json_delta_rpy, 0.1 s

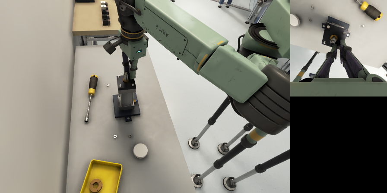R 637 79 164, 0 0 -100, 60 -80 0, 7. Base. Camera 575 513 584, 1 -63 -78, -99 -11 8

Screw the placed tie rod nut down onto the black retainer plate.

{"arm": {"rotation": {"roll": -0.1, "pitch": 0.1, "yaw": -12.3}, "grip": 0.05}}
